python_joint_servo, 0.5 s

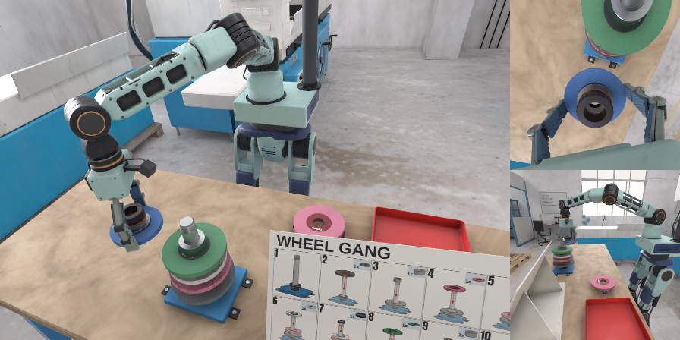R joints -16 66 -58 59 52 78 28, 671 -98 164, 0 0 -100, 87 49 0, 118. Torso joints 441. Base. Camera 1015 385 662, -73 -34 -59, -36 93 -9
arm.servo_j([-0.278, 1.154, -1.018, 1.028, 0.916, 1.365, 0.493])
arm.gripper.move(0.118)
torso.move(0.441)
base.move(0.000, 0.000, 0.000)

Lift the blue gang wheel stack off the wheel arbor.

arm.servo_j([-0.218, 1.337, -1.039, 1.034, 1.074, 1.252, 1.028])
arm.gripper.move(0.109)
torso.move(0.440)
